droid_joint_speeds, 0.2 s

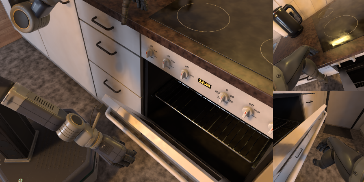R joints -101 11 122 54 49 -3 -17, 452 -197 585, 38 38 -84, 71 -71 0, 37, tips 15 21 124, 21 73 125, 4 73 125, -12 74 122, -27 76 109. L joints -54 31 39 101 -48 -97 52, 490 126 935, 8 -11 -99, -62 -79 4, 96, tips 15 12 123, 21 -106 124, 4 -106 125, -13 -107 122, -28 -104 102. Torso joints 603. Camera 499 -604 1386, -1 65 -76, 100 -1 -2

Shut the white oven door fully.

[0.00, 0.00, 0.00, 0.00, -0.01, 0.00, 0.02, 0.61, 0.000, 0.000, 0.000, 0.000, 0.000, 0.000, 0.000, 0.000, 0.000, 0.000, 0.000, 0.000, 0.000, 0.000, 0.000, 0.00, 0.00, 0.00, 0.00, 0.00, 0.00, 0.00, 0.00, 0.000, 0.000, 0.000, 0.000, 0.000, 0.000, 0.000, 0.000, 0.000, 0.000, 0.000, 0.000, 0.000, 0.000, 0.000, 0.000]
